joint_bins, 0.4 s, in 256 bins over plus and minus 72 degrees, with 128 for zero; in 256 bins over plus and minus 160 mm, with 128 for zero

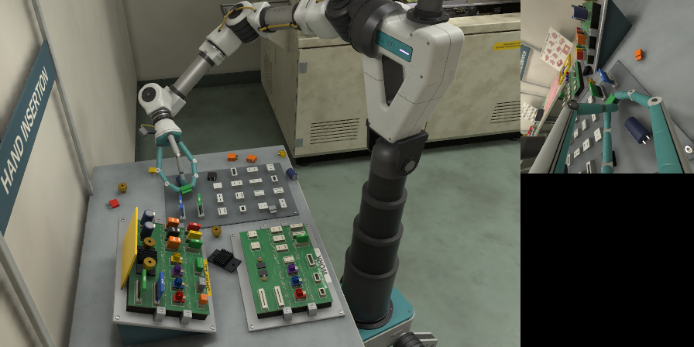R joints 51 69 -88 73 -25 66 -121, 484 -279 47, 3 87 -50, -1 -50 -87, 29, tips 0 18 188, 20 12 201, -18 11 200. Torso joints 440. Base. Camera 758 748 892, -35 -71 -61, -89 45 -1

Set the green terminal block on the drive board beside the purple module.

146 133 121 153 107 117 185 19 128 128 128 128 128 128 128 128 128 129 128 128 128
